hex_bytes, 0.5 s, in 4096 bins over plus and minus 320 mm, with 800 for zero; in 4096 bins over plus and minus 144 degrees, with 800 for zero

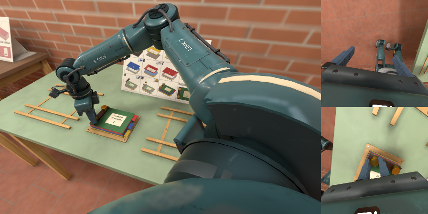R -269 413 379, 0 100 0, -34 0 94, 24. L -390 144 -149, 0 100 0, 59 0 81, 110. Base. Head -54 43. Camera 466, 0 68 73, 100 0 0

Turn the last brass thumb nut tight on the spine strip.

8008007DA800800802AF4800800800800800800000800800800800800
